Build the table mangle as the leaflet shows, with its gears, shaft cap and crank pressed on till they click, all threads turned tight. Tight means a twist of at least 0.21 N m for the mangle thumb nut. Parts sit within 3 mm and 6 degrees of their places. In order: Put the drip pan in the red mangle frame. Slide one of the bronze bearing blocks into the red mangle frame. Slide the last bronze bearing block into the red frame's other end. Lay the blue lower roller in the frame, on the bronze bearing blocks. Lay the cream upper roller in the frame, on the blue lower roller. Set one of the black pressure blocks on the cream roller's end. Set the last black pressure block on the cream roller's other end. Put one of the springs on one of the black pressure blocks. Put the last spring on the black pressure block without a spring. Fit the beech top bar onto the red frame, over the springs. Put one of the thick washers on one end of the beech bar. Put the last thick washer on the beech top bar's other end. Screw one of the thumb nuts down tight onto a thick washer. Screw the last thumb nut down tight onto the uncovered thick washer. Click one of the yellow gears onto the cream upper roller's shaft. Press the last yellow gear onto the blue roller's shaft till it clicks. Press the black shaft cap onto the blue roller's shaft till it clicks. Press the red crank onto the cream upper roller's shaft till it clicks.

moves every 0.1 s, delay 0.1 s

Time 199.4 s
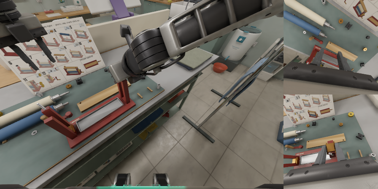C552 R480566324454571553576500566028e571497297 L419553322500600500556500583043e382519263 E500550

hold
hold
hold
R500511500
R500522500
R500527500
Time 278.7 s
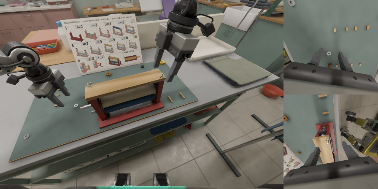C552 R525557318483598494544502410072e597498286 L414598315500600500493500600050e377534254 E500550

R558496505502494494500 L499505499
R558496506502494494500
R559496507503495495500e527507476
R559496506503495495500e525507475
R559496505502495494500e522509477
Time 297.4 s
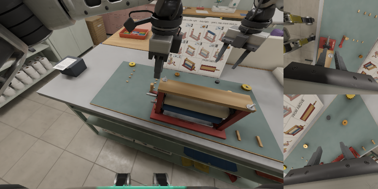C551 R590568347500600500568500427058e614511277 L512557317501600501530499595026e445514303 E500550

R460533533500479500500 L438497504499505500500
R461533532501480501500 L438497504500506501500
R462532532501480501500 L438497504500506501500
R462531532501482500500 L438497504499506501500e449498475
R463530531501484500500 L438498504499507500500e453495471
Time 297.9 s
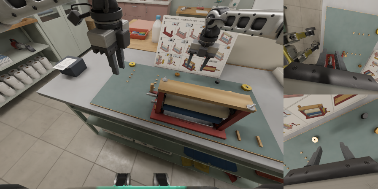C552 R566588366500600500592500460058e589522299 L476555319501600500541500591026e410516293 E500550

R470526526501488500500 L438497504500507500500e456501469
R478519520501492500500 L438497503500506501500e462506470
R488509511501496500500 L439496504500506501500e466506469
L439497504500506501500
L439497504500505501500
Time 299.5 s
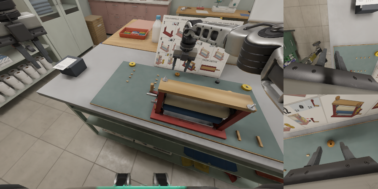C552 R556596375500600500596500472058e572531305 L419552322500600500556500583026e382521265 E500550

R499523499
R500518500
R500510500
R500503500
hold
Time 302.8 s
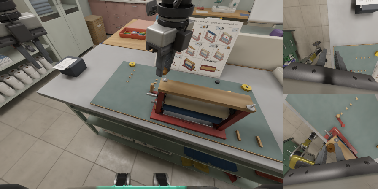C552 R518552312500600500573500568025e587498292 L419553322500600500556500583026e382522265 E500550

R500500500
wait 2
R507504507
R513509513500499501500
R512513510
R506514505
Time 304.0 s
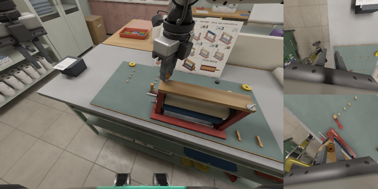C552 R522561316499600500573500569025e590502292 L419552322500600500556500583026e382522265 E500550

hold
R500501499
hold
R500501499500504500500
R500501499500524500500
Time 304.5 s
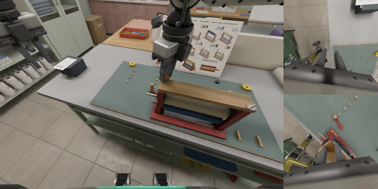C552 R522561316499600500574500567025e590502292 L419552322500600500556500583026e382521265 E500550

R500501499500545500500
R500501499500555500500e497488496
R500501499500556500500
R499501499500557500500e495487495
R499501500500557500500
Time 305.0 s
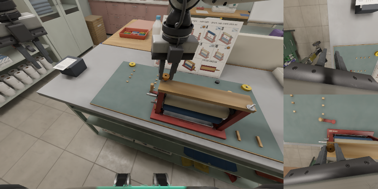C552 R522561316500600501599500489025e589498291 L419553322500600500556500583026e382522265 E500550

R499501500500557500500e494487495
R499501500500557500500
R499501500500557500500
R499501500500556500500e492486494
R500501500500556500500
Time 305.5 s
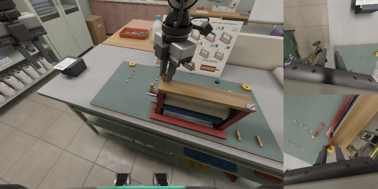C552 R522561316500600500539500408025e587492288 L419552322500600500556500583026e382521265 E500550

R500501500500556500500e491485493
R500501500500557500500
R500501500500557500500
R500501500500556500500e488485491
R500501501500556500500
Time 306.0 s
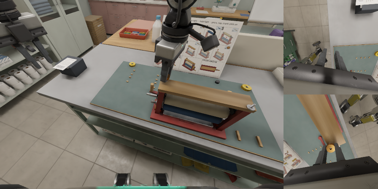C551 R522561316500600500439500421025e582484284 L419553322500600500556500583026e382522265 E500550

R500501501500557500500e493493496
R500501500500557500500e500500500
R500501500500556500500e503503502
R501501500500556500500e501501501
R501501500500556500500e500500500
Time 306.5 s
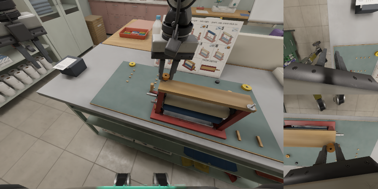C552 R522561316500600500401500514025e580480282 L419552322500600500556500583026e382522265 E500550

R501501500500556500500e501501500
R501501500500557500500e501501500
R501501500500557500500e499498499
R501501500500556500500
R501502500500552500512
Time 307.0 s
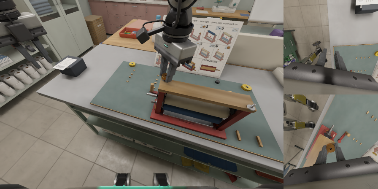C552 R522561316499600500464500593025e580480281 L419552322500600500556500583026e382522265 E500550

R501502500500533500500
R501501500500512500500
R500499500500502500500
R499499500500496500500
R499500500500475500500
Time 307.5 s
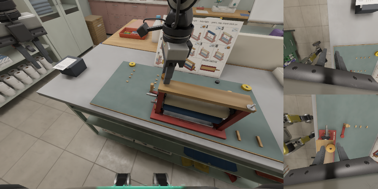C552 R522562316499600500503500600037e577477279 L419553322500600500556500583026e382522265 E500550

R500500500500453500500
R500500500500443500500
R500500500500441500500
R500501500500441500500
R500501500500441500500e509515508
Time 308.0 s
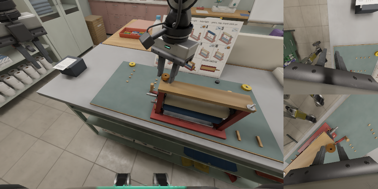C552 R522562316500600499423500564037e582483284 L419553322500600500556500583026e382522265 E500550

R500500500500440500500
R500500500500440500500
R500500500500441500500
R500500500500441500500e505512506
R500500500500441500500
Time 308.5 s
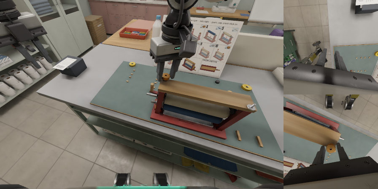C552 R522562316500600500409500459037e587492288 L419552322500600500556500583026e382521265 E500550

R500500500500441500500
R500501500500441500500e504512505
R500501501500441500500
R500500500500441500500
R500500500500441500500e503511504
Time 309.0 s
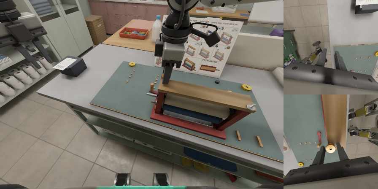C552 R522562316501600501496501400037e589499291 L419553322500600500556500583026e382522265 E500550

R500500500500441500500
R500500500500441500500
R500500500500440500500e502509503
R500500500500440500500
R500500500500441500500
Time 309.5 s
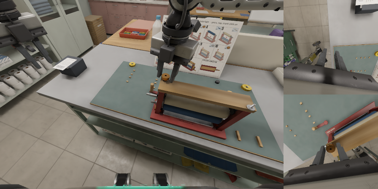C552 R522562316500600501588501453037e591505293 L419553322500600500556500583026e382522265 E500550

R500500500500441499500
R500500500500441499500e499508503
R499500500500441500500
R500500500500441500500
R500500500500449500484e500506502
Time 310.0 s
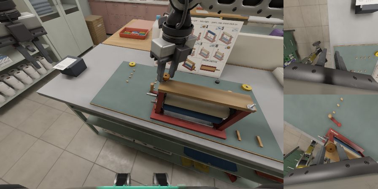C552 R522562316499600501575500566037e591511295 L419552322500600500556500583026e382522265 E500550

R500501500500490500500
R500500500500534500500
R500500500500555500500e500491497
R500500500500559500495
R500500500500559500500
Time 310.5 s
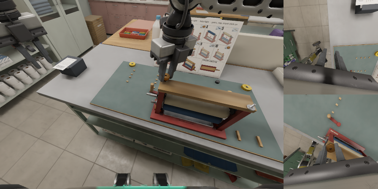C552 R522562316500600501594500534026e591510295 L419553322500600500556500583026e382521265 E500550

R500500501500559500500e498489497
R500500501500560500500
R500500500500560500500
R500500500500559500500e498489496
R500500500500559500500
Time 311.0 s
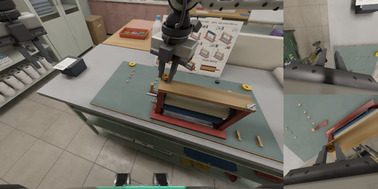C552 R522562316500600500564500423026e590503293 L419552322500600500556500583026e382521265 E500550

R501500500500560500500
R501500500500560500500e497488496
R501501500500559500500
R501501500500559500500
R501501500500559500500e495487495
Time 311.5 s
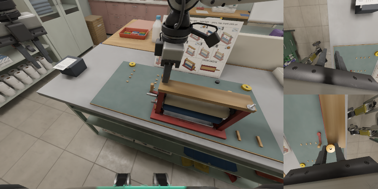C551 R522562316500600500460500409026e589498291 L419552322500600500556500583026e382521265 E500550

R501501500500559500500
R501501499500560500500
R500501499500560500500e494486493
R500501499500559500500
R500501499500559500500
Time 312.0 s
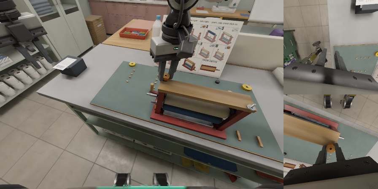C552 R522562316500600500400500496026e586490287 L419552322500600500556500583026e382521265 E500550

R500501499499559500500
R500501499499559500500e490483492
R500501499500559500500
R500501499500559500500
R500501499500559500500
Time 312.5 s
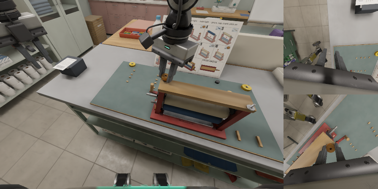C552 R522562316499600500452500588026e581482283 L419553322500600500556500583026e382522265 E500550

R500501500500555500500
R500501500500535500500
R500501500500513500500
hold
hold
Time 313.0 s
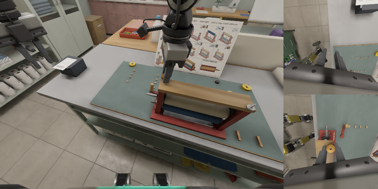C552 R522562316499600500504500600026e578478280 L419553322500600500556500583026e382522265 E500550

R499501500500499500512
hold
R500500500
hold
R500499500500496500500
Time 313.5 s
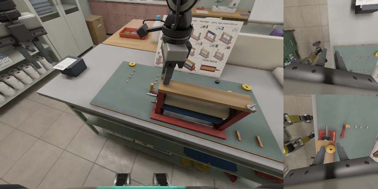C552 R522562316499600500503500600038e578478280 L419553322500600500556500583026e382522265 E500550

R500500500500475500500
R500500500500453500500
R500500500500443500500
R500500501500441500500e510515509
R500500501500441500500
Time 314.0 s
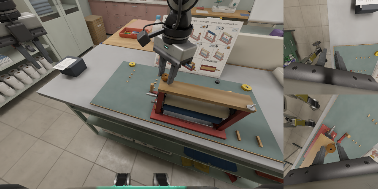C552 R522562316500600500439500579038e582483283 L419553322500600500556500583026e382522265 E500550

R500500500500441500500
R500500500500441500500
R500500500500441500500e506513507
R500500500500441500500
R500500499500440500500
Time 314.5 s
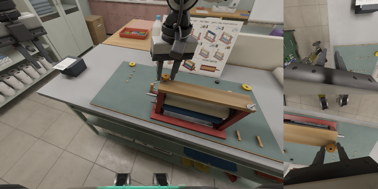C552 R522562316500600499405500470038e587492289 L419553322500600500556500583026e382522265 E500550

R500501500500440500500
R500501500500441500500e505511504
R500500500500441500500
R500499500500441500500
R500500500500441500500
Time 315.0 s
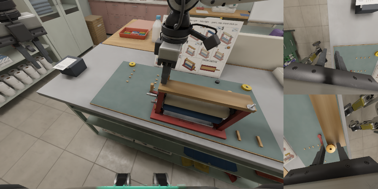C552 R522562316501600500475500403038e589498291 L419552322500600500556500583026e382522265 E500550

R500501500500441500500e502510504
R500501500500441500500
R500500500500441500500
R500500500500441500500e502510503
R500500500500440500500
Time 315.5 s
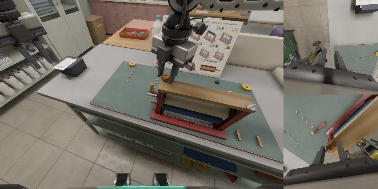C552 R522562316500600501582501443038e591505293 L419553322500600500556500583026e382522265 E500550

R499500500500440500500
R500500500500441500500e500508503
R500500500500441500500
R500500500500441499500
R500500500500441499500e498507503
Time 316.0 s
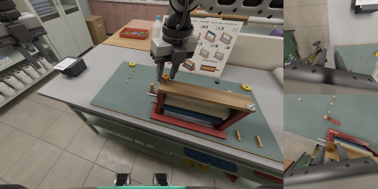C552 R522562316499600501592500538038e592510295 L419553322500600500556500583026e382522265 E500550

R500500500500449500484
R500500500500490500500
R500500500500534500500
R500500500500555500500e499490497
R500500500500559500500
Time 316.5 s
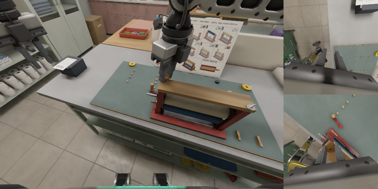C552 R522562316500600500590500544026e591510295 L419552322500600500556500583026e382521265 E500550

R500500500500560500495
R500500500500560500500e499490497
R500500500500559500500
R500500500500559500500
R500500500500559500500e498489497
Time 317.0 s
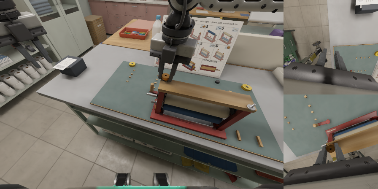C552 R522562316500600500579500439026e591505294 L419552322500600500556500583026e382521265 E500550

R500500500500560500500
R501500500500560500500
R501500500500559500500e497488495
R501500500500559500500
R501500500500560500500
